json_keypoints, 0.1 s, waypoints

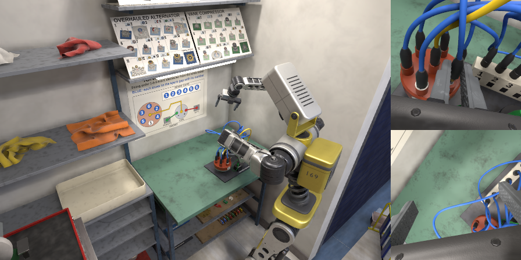R 552 -203 385, 44 -16 -88, -72 -65 -24, 110. L 426 -101 135, 91 1 -42, 2 -100 1, 14. Base. Camera -195 961 1043, 56 -65 -52, -76 -65 -1
{"right": {"points": [499.1, -183.9, 491.4, 598.7, -161.0, 401.0, 505.1, -245.5, 369.8]}, "left": {"points": [316.6, -101.7, 184.9, 425.9, -117.6, 135.0, 425.3, -83.6, 134.6]}, "base": [0.0, 0.0, 0.000]}

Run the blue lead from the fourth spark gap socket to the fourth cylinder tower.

{"right": {"points": [499.4, -183.7, 491.3, 598.8, -161.0, 400.7, 505.0, -245.6, 369.9]}, "left": {"points": [316.7, -100.9, 186.0, 425.4, -110.3, 134.9, 425.1, -89.9, 134.7]}, "base": [0.2, 0.0, 0.000]}
